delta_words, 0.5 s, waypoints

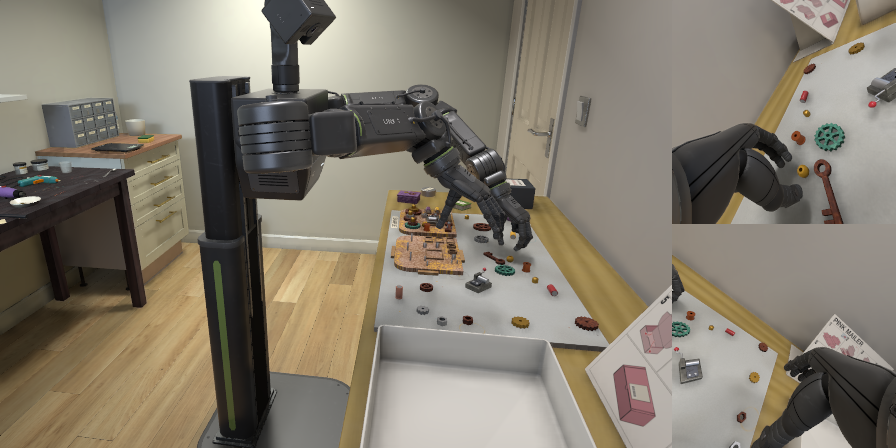R 239 297 789, 0 100 1, 94 0 -35, 81, tips 13 -10 103, 18 89 104, 3 90 105, -11 90 102, -24 88 86. L 425 439 1051, -1 100 0, -71 0 71, 29, tips 13 -19 104, 20 -60 105, 6 -60 105, -8 -34 55, -18 -32 50. Base. Camera 1314, 0 35 94, 100 0 0

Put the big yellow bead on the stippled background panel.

R right 0 L right 2 down 6 near 6 tipaway 0 open 1i500500500m499500500r500499500l500500499
